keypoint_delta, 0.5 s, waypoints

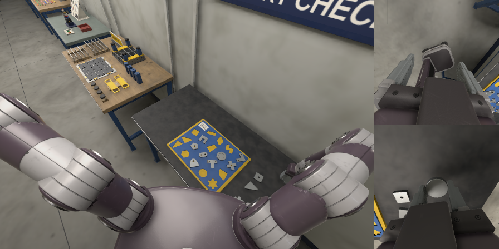R 537 808 239, 2 100 1, 85 -1 -52, 47. L -427 681 211, 0 100 0, 65 0 76, 94. Base. Camera 877, 0 80 60, 100 0 0

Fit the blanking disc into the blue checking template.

R305497526502500486494501512 L499500500501500500501500500 B500500500
